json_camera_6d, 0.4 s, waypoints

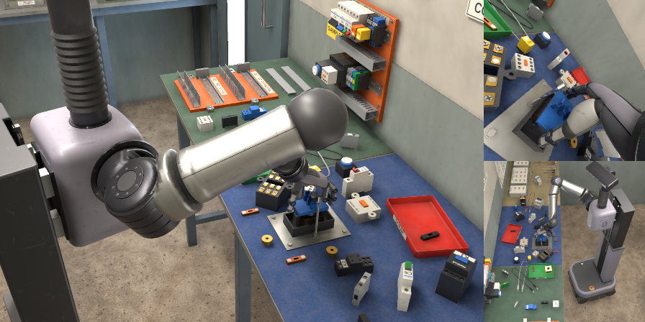R 155 97 1161, 0 83 55, 95 -18 26, 81, tips 12 -9 103, 20 88 105, 5 88 105, -9 34 55. Base. Camera 792, 0 -83 -55
{"arm": {"position": [0.155, 0.097, 1.161], "rotation": [-0.320, -0.525, 0.789, 0.948, -0.181, 0.264], "gripper": 0.081, "thumb": [0.012, -0.009, 0.103], "index": [0.020, 0.088, 0.105], "middle": [0.005, 0.088, 0.105], "ring": [-0.009, 0.034, 0.055]}, "base": [0.000, 0.000, 0.000]}

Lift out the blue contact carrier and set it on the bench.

{"arm": {"position": [0.155, 0.097, 1.161], "rotation": [-0.319, -0.525, 0.789, 0.948, -0.180, 0.264], "gripper": 0.069, "thumb": [0.012, -0.002, 0.105], "index": [0.020, 0.083, 0.105], "middle": [0.005, 0.080, 0.105], "ring": [-0.009, 0.034, 0.055]}, "base": [0.000, 0.000, 0.000]}
